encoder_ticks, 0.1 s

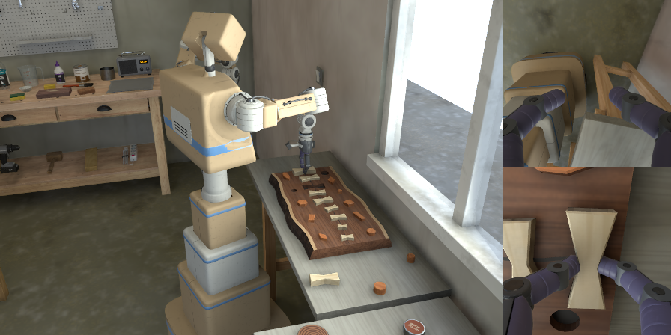R joints 89 -1 -112 73 -68 6 93, 396 -74 58, -2 1 -100, 31 95 1, 10, tips 0 -12 145, 0 15 145. L joints 119 66 -121 123 -79 6 -37, 301 401 167, 0 0 -100, 100 -4 0, 40, tips 0 29 146, 0 -28 146. Torso joints 599. Base. Camera -691 -1562 996, 43 78 -45, 87 -50 -4
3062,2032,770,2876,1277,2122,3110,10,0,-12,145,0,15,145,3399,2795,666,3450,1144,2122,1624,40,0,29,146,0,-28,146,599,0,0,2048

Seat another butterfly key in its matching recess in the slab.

3045,2029,760,2861,1289,2115,3101,1,0,23,120,0,-35,106,3398,2792,666,3445,1145,2124,1622,40,0,28,146,0,-28,147,598,0,0,2048
